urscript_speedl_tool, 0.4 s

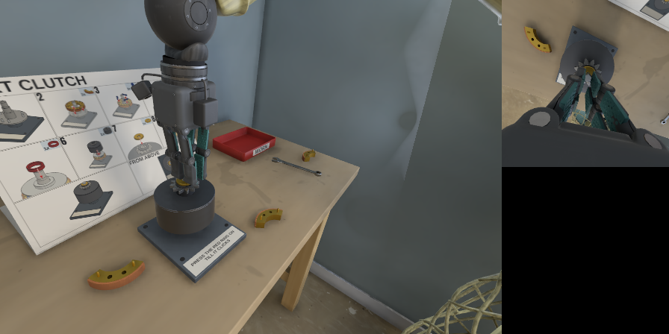R -87 218 352, 0 100 1, 51 -1 86, 12. Camera 375, 5 50 86, 100 -10 0

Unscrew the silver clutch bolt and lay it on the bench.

speedl(in_tool([0.001, 0.003, -0.010, 0.00, 0.00, 0.00]), a=5)
rq_move(234)
